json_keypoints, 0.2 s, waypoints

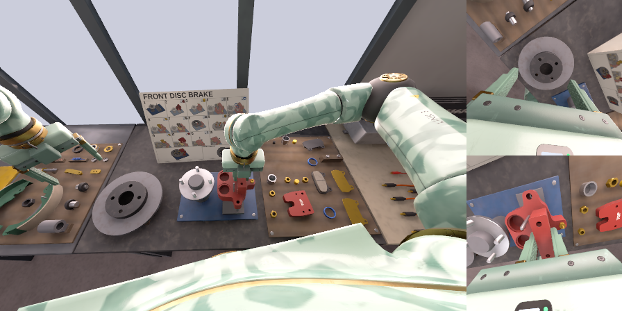R 350 -90 142, 1 0 -100, -18 -98 0, 27. L 432 367 223, -1 0 -100, 57 -82 0, 100. Base. Head -12 54. Camera 119 -15 595, 57 -12 -81, -21 -98 0
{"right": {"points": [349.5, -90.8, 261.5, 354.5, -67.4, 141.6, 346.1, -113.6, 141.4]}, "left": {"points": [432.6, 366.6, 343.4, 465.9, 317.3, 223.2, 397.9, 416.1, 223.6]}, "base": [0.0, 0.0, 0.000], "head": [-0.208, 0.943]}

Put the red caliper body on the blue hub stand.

{"right": {"points": [349.1, -91.2, 254.7, 351.9, -80.4, 134.8, 348.3, -100.1, 134.6]}, "left": {"points": [432.0, 366.6, 343.4, 465.3, 317.2, 223.2, 397.3, 416.1, 223.7]}, "base": [-0.1, -0.1, 0.000]}
